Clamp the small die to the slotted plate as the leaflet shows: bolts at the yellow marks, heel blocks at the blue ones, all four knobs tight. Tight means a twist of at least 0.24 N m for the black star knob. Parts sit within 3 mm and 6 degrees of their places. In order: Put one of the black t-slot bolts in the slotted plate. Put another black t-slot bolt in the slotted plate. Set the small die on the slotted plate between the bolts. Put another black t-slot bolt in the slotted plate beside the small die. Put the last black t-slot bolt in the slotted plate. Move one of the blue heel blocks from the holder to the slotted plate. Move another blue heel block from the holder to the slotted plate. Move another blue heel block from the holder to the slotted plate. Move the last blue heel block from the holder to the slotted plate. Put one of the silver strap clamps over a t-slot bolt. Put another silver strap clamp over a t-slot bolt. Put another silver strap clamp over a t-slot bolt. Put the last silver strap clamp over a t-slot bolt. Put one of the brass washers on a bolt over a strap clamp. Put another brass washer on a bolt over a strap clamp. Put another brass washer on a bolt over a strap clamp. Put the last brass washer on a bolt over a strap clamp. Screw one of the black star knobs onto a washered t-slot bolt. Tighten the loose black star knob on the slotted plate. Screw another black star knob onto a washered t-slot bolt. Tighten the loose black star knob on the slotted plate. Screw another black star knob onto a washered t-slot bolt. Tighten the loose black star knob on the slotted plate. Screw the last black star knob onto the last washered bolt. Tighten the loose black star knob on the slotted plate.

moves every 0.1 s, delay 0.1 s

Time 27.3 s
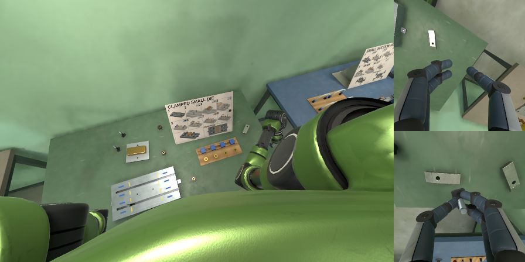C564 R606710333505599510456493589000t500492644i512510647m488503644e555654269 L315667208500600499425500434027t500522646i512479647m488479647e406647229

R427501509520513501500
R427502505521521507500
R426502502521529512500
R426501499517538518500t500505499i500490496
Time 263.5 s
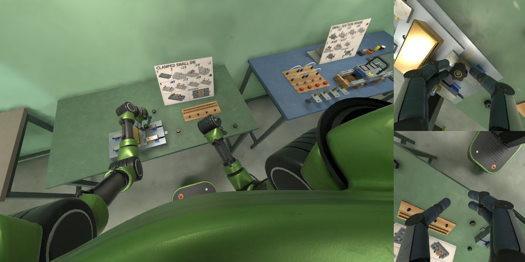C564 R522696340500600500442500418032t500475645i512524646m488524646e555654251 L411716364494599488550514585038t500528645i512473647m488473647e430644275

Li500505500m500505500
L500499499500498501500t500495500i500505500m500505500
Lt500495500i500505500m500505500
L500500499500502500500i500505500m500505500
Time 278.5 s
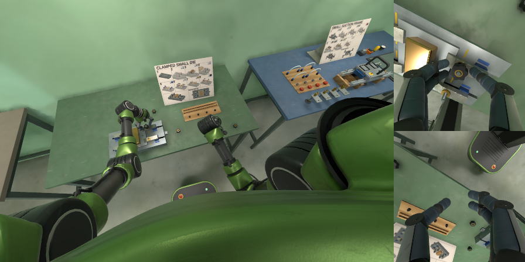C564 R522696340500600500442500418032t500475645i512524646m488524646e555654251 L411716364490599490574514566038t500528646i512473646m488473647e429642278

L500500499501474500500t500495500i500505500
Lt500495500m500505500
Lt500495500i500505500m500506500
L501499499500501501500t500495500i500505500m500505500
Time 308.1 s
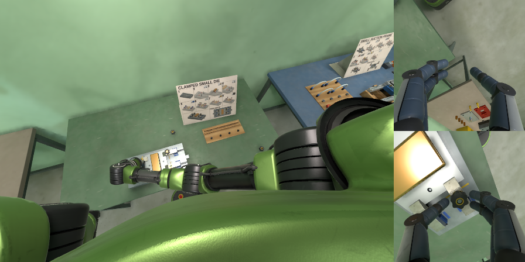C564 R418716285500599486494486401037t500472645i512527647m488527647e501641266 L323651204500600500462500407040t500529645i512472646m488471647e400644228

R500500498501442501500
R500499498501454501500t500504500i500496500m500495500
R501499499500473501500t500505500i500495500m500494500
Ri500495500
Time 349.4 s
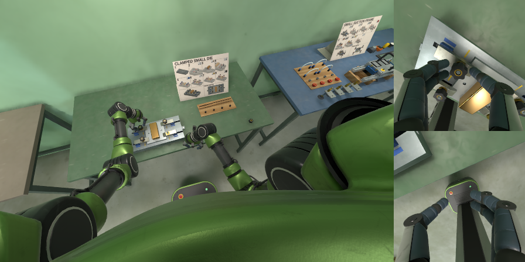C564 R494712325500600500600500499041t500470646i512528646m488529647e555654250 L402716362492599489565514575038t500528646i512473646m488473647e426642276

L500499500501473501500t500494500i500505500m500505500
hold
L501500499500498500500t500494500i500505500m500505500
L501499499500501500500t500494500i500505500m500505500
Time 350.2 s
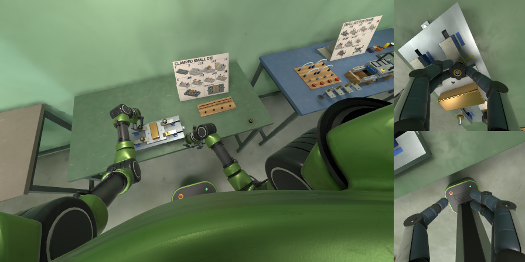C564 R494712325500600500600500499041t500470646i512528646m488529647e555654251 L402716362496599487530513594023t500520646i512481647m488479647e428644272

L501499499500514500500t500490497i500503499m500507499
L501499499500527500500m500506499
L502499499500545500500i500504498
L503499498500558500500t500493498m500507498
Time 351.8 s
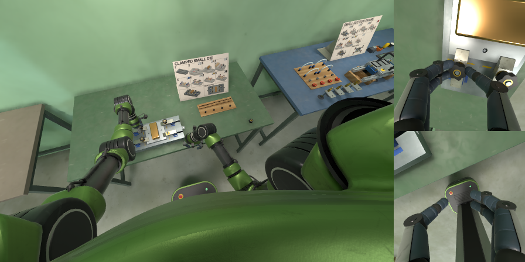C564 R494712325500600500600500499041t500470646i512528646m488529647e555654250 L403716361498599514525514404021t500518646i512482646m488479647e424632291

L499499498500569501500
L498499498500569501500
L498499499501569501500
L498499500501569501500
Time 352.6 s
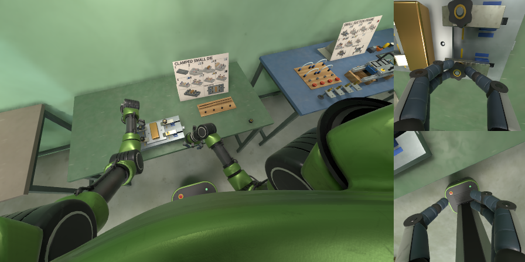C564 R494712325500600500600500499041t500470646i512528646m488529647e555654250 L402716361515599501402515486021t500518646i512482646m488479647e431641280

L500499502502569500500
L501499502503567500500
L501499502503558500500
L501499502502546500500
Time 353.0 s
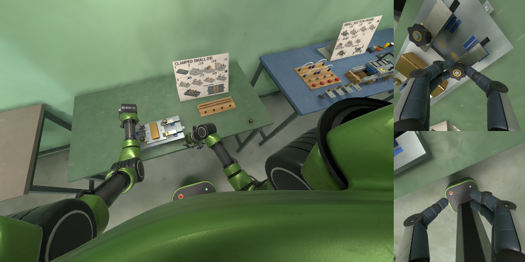C564 R494712325500600500600500499041t500470646i512528646m488529647e555654250 L401716361511599490424515564021t500518646i512482646m488479647e431645273

L501499501502528499500
L501499500501514499500
L501499499501504499500
hold
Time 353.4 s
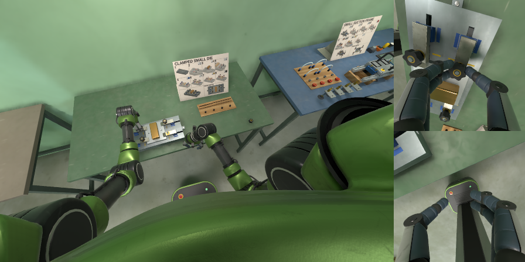C564 R494712325500600500600500499041t500470646i512528646m488529647e555654250 L401716362506599488457514589021t500518646i512482646m488479647e431646271

hold
L502499500500499500500t500495499i500503499m500504499
L503499501500498500500t500499500i500500501m500501500
L503499501500497500500t500502500i500498500m500499500
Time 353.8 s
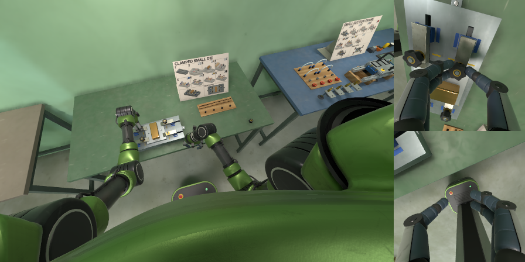C564 R494712325500600500600500499041t500470646i512528646m488529647e555654250 L401716362506599488457513589021t500519646i512482646m488479647e431646271

L502499500500495500500t500503500i500497500m500497500
L501499499500485500500t500504500i500496500m500496500
L500499499500472500500t500509500i500492500m500493500
L499499498500455500500t500507500i500494500m500496500
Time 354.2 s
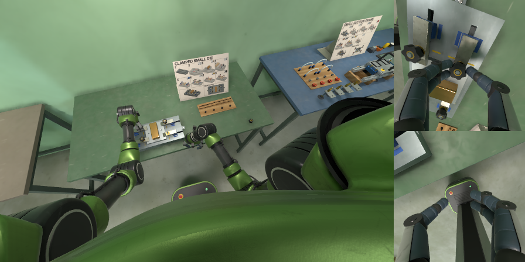C564 R494712325500600500600500499041t500470646i512528646m488529647e555654251 L402716362508599489447514584028t500522646i512478647m488475647e431645271

L499499497500441500500m500499500
L498499497500433500500
L499499498500431500500t500500499
L499499497499430501500
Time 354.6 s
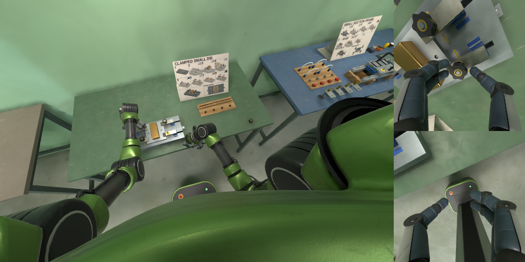C564 R494712325500600500600500499041t500470646i512528646m488529647e555654251 L401716362514599496406515530038t500528646i512473647m488473647e432644275

L500499497499430501500
L500498497499430500500
L501499497499431500500
L501498497499431500500
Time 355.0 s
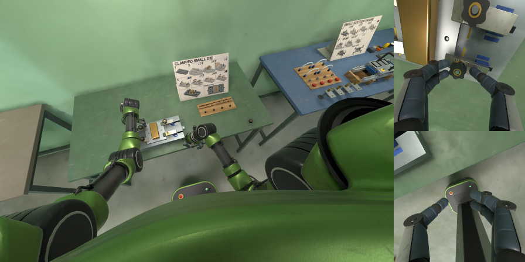C564 R494712325500600500600500499041t500470646i512528646m488529647e555654250 L401716361512599508416515448038t500528645i512473647m488473647e430639283

L502499497499430500500
L503498497499430499500
L503499497499430499500
L503499498499431499500
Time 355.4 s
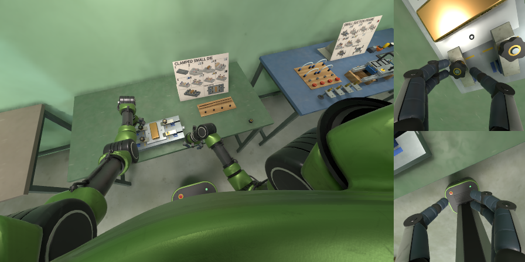C564 R494712325500600500600500499041t500470646i512528646m488529647e555654250 L402716361502599514484514402038t500528645i512473647m488473647e427634289

L503499499499431499500
L503499500500431499500
L502498500500430499500
L502499501500430500500
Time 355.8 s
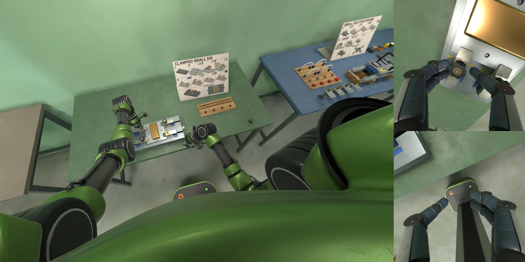C564 R494712325500600500600500499041t500470646i512528646m488529647e555654250 L403716361491599511562514423038t500528645i512473647m488473647e423632290

L502499501500430499500
L502499501500430499500
L502499501500430499500
L501499501500430500500
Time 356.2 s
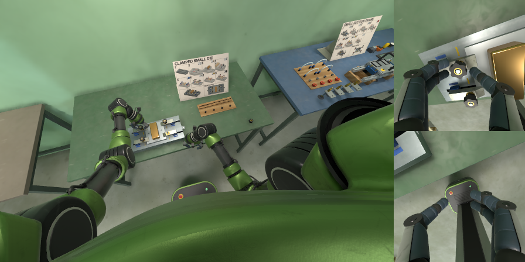C564 R494712325500600500600500499041t500470646i512528646m488529647e555654250 L403716361487599500599513497038t500528645i512473647m488473647e423636284

L500499501501431500500
L499499501501431500500
L499499501501431500500
L498499501500430501500
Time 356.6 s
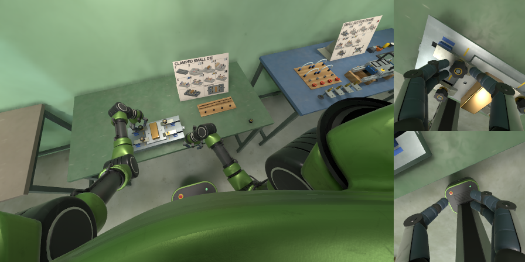C564 R494712325500600500600500499041t500470646i512528646m488529647e555654250 L403716362492599489568514572038t500528645i512473647m488473647e426642276

L498500500500432501500
L499499501501441501500
L498499500501454501500t500496500i500504500m500505499
L499499500501473501500i500505500m500506499
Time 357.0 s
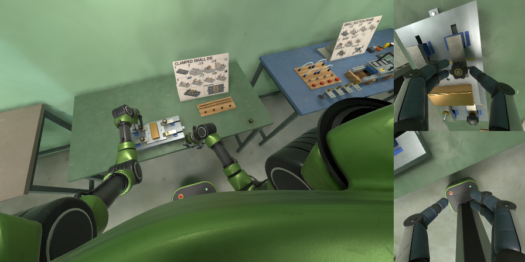C564 R494712325500600500600500499041t500470646i512528646m488529647e555654251 L402716362501599486496514599038t500528645i512473647m488473647e429645272

Lt500496500i500505500m500506500
Lt500496500i500505500m500505500
L501499499t500496500i500505500m500504500
L501499499500501500500t500496500i500505500m500505500
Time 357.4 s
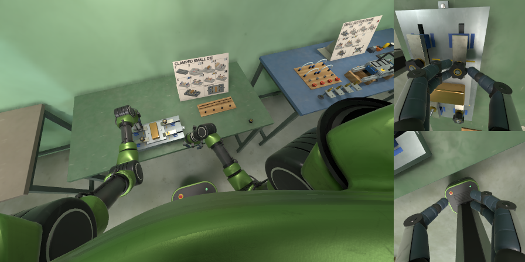C564 R494712325500600500600500499041t500470646i512528646m488529647e555654251 L402716362503599487480513597027t500523645i512479647m488479647e430645271

L501499499500502500500t500501500i500505500m500500499
L501499499500502500500t500498499i500502499m500502499
L501499499500504500500t500494498i500504498m500504498
L501499499500514500500t500490497i500505498m500507498
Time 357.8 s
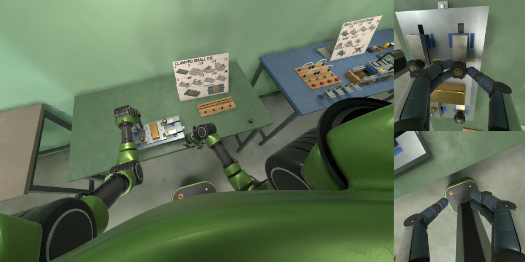C564 R494712325500600500600500499041t500470646i512528646m488529647e555654251 L402716362503599487482513597025t500523645i512481647m488480646e430646271

L502499499500528500500
L502499498500545500500i500506498
L503499498500559500500
L503499498501567500500
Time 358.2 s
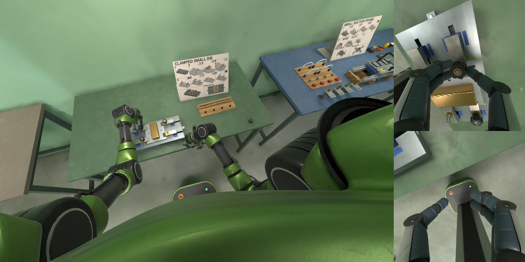C564 R494712325500600500600500499041t500470646i512528646m488529647e555654250 L402716362497599486519514597023t500521645i512481646m488481646e429645271

L502499498501569499500t500493498
L502499497501570499500
L502499497500570499500
L501499497500570500500
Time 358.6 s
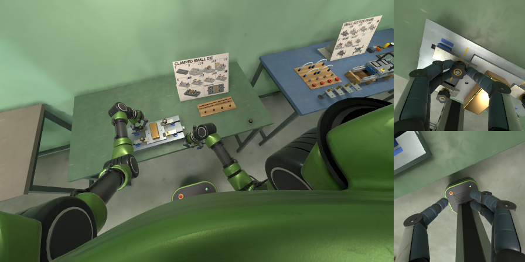C564 R494712325500600500600500499041t500470646i512528646m488529647e555654250 L403716362488599493585513550023t500521645i512481646m488481646e426642276

L501499497500569500500
L500499496500569500500
L500499496500570499500
L499499497499570500500
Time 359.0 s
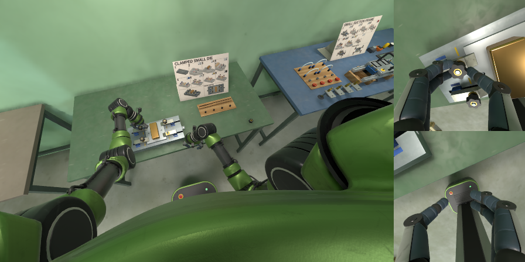C564 R494712325500600500600500499041t500470646i512528646m488529647e555654250 L403716361487599505594514469023t500521645i512481646m488481646e423637284

L499499497499570500500
L498499498499569500500
L498499498500569500500
L498499498500570500500
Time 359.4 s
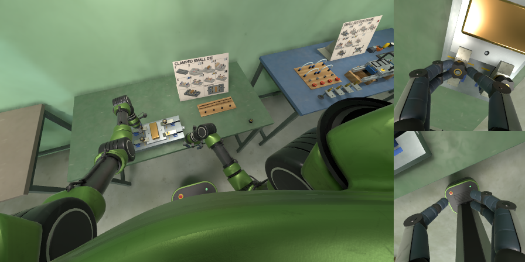C564 R494712325500600500600500499041t500470646i512528646m488529647e555654250 L402716361495599513538514409023t500521645i512481646m488481646e423632290

L498499499500570501500
L498499499500570501500
L499499500500570501500
L499499500500570501500
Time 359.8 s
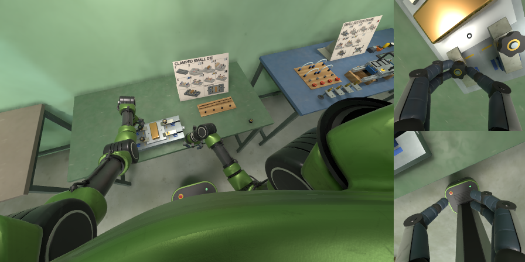C564 R494712325500600500600500499041t500470646i512528646m488529647e555654250 L401716361507599513456515411023t500521645i512481646m488481646e427634289

L499499501500570501500
L500499501500569501500
L500499501501569501500
L501499501501570501500
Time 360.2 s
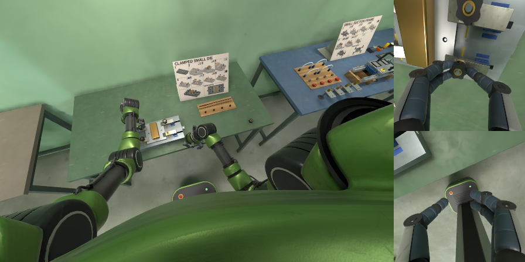C564 R494712325500600500600500499041t500470646i512528646m488529647e555654250 L401716361514599503404515475023t500521645i512481646m488481646e430639283

L501499501501570500500
L501499501501570500500
L502499501501568500500
L502499501502559500500
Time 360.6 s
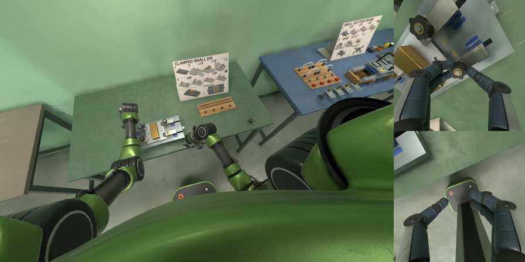C564 R494712325500600500600500499041t500470646i512528646m488529647e555654250 L401716362512599491418515556023t500521645i512481646m488481646e431644275

L502499501502546500500
L501499500502528500500
hold
hold
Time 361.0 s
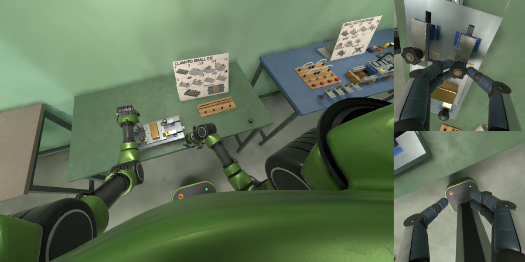C564 R494712325500600500600500499041t500470646i512528646m488529647e555654251 L402716362506599488457513589023t500521645i512481646m488481646e431645271

hold
hold
L500499498500499499500t500496499i500503499m500503499
L499499497500498500500t500501500i500501500m500501500
L499499497500497500500t500502500i500498500m500498500
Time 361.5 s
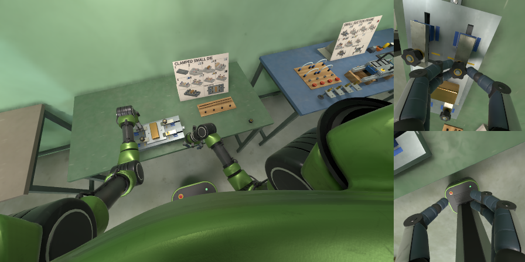C564 R494712325500600500600500499041t500470646i512528646m488528647e555654251 L402716362506599488457513590024t500522645i512481646m488481646e431646271

L499499498500495500500t500503500i500497500m500497500
L499499498499485500500t500503500i500495500m500496500
L499499497499472500500t500504500i500494500m500494500
L500499497499455500500i500495500
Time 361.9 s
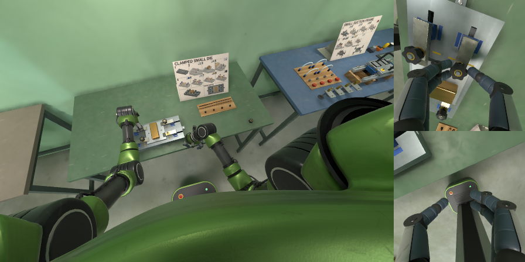C564 R494712325500600500600500499041t500470646i512528646m488529647e555654251 L401716362508599489443514581032t500526645i512477646m488477646e431645272

L501500497500442500500
L501499497500434501500i500498500
L501499497500431501500
L501499498500431501500
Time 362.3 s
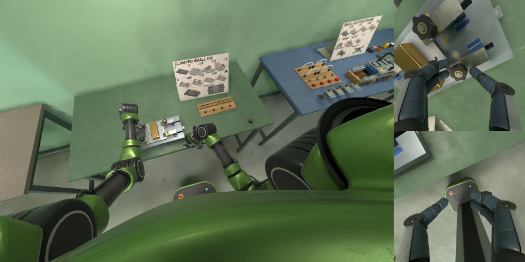C564 R494712325500600500600500499041t500470646i512528646m488529647e555654251 L401716361514599496406515531037t500528645i512474647m488473646e432644274

L501499498499430500500
L502499498499430500500
L502498498499431500500
L503499498499431500500
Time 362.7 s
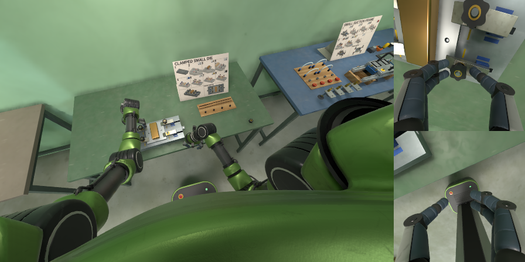C564 R494712325500600500600500499041t500470646i512528646m488529647e555654250 L402716361512599508415515449037t500528645i512473647m488473646e430640282

L503498499499431500500
L503499499499431499500
L502498499499431499500
L502499500499431499500
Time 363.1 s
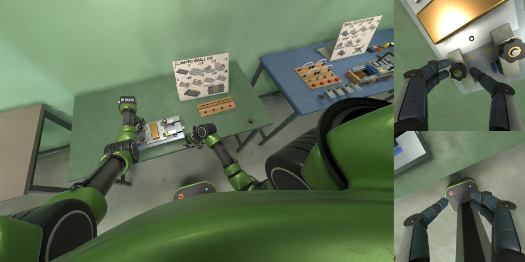C564 R494712325500600500600500499041t500470646i512528646m488529647e555654250 L403716361503599514482514403037t500528645i512473647m488473646e427634289

L502498501499431499500
L502499501500431499500
L501499501500430499500
L501499501500430500500
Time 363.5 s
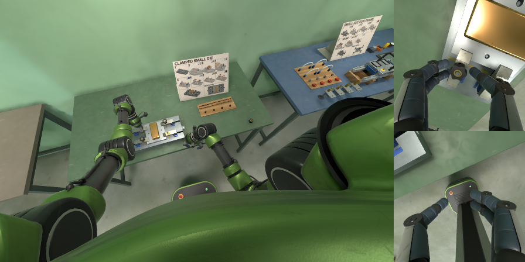C564 R494712325500600500600500499041t500470646i512528646m488529647e555654250 L403716361492599511561514422037t500528645i512473647m488473646e423631291

L500499501500431499500
L500499501500431499500
L499499501500431499500
L499499501500430500500
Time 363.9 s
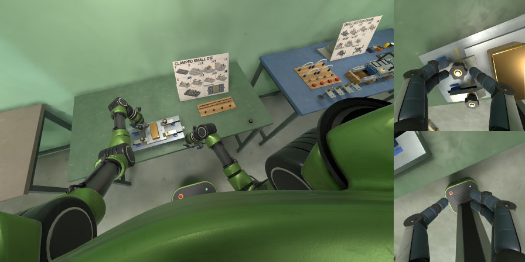C564 R494712325500600500600500499041t500470646i512528646m488529647e555654250 L403716362487599500599513494037t500528645i512473647m488473646e423636285

L498499500500430500500
L498499499501431500500
L499499499501433500500
L499499499501442501500
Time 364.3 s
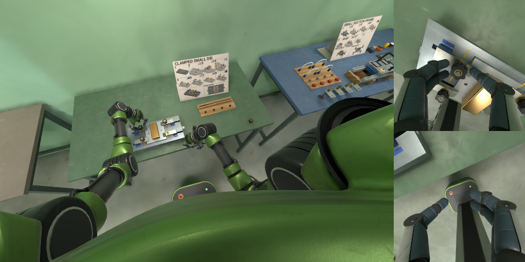C564 R494712325500600500600500499041t500470646i512528646m488529647e555654250 L402716362491599490569514571037t500528645i512473647m488473646e425641277

L499499500501454501500t500497500i500504500m500504500
L500499500501472501500t500496500i500505500
L501500499m500505500
L501500499500498500500t500496500i500505500m500504500
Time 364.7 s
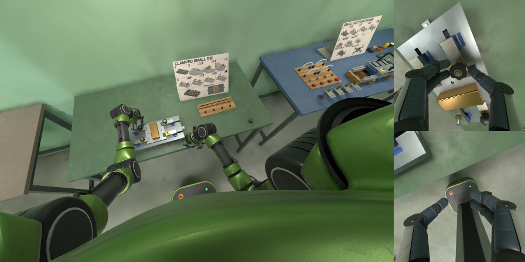C564 R494712325500600500600500499041t500470646i512528646m488529647e555654251 L402716363497599487525513596032t500525645i512476647m488476646e428644273

Lt500496500i500505500m500504500
L500499499500502500500t500496500i500505500m500504500
L500499499500502500500t500496500i500505500m500501500
L500499499500502500500t500501500i500505500m500499500
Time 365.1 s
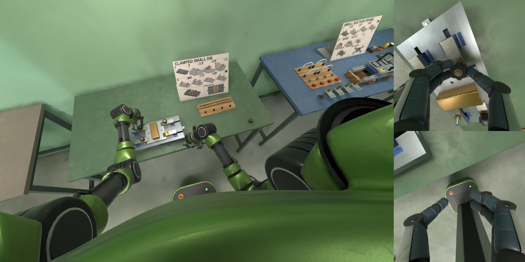C564 R494712325500600500600500499041t500470646i512528646m488529647e555654251 L402716362497599487526513596024t500521645i512481647m488479647e428645272

L500499499500502500500t500499500i500501500m500501500
Lt500488496i500509497m500511497
L501499499500502500500t500478490i500516493m500518493
L501499499500508500500t500480492i500514494m500516495
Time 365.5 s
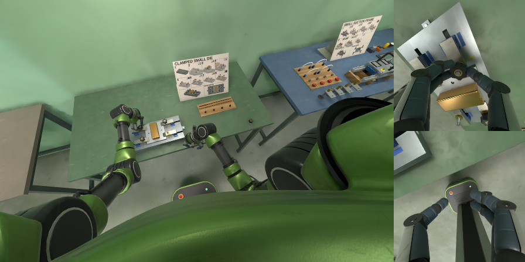C564 R494712325500600500600500499041t500470646i512528646m488529647e555654251 L402716362497599487528513595021t500520645i512483647m488480647e428644272

L502499499500517500500t500479490i500516493m500518493
L502498499500528500500
L503498499501535500500t500479491i500516493m500519493
L502498499501534500500i500517493
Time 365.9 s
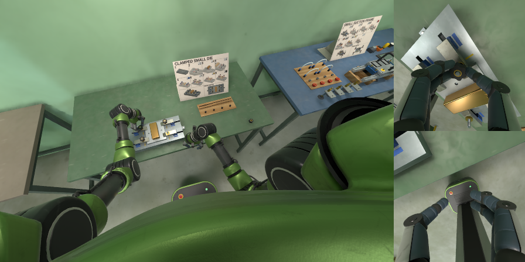C564 R494712325500600500600500499041t500470646i512528646m488529647e555654250 L402716362494599488549514586019t500518644i512484646m488480646e427644273

L502498499501528500500t500478490m500520492
L502498499500517500500i500518492
Lt500477489m500521491
Li500519492
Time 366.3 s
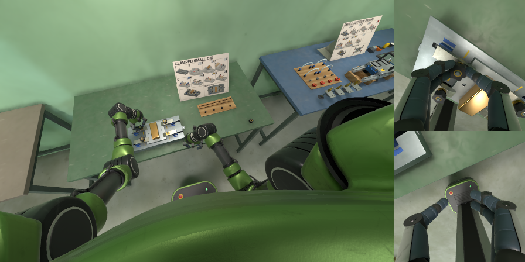C564 R494712325500600500600500499041t500470646i512528646m488528647e555654250 L402716362490599491573513567019t500518644i512484646m488480646e426642276

L501498499t500476489m500522491
Lt500473487i500521490m500524490
L501498499500502500500t500472485i500522489m500525489
L502498498500513500500t500472486
L502498498500526500500i500522490
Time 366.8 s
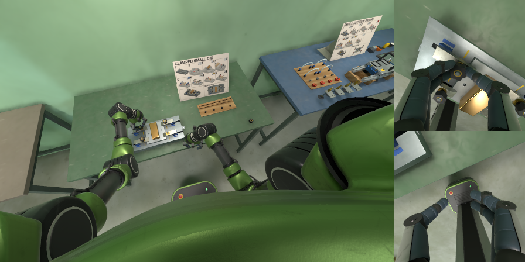C564 R494712325500600500600500499041t500470646i512528646m488529647e555654250 L402716362490599491574513566018t500518644i512485646m488481646e426642276

L503498497500543500500
L503498497500555500500
L503498496500562500500
L502498496500565499500
